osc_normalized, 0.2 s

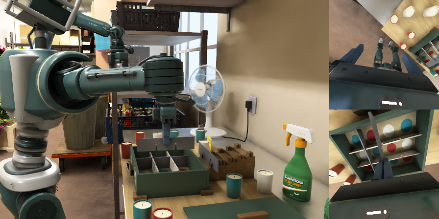R 340 -291 146, 0 -1 -100, -48 -88 0, 3. L 395 138 332, 0 0 -100, 0 -100 0, 110. Base. Camera -236 -1016 407, 61 78 -16, 79 -62 1

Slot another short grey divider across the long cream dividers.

[-0.012, 0.006, -0.035, 0.008, 0.011, 0.019, 1.00, 0.000, 0.000, 0.000, 0.000, 0.000, 0.000, -1.00, 0.000, 0.000, 0.000]
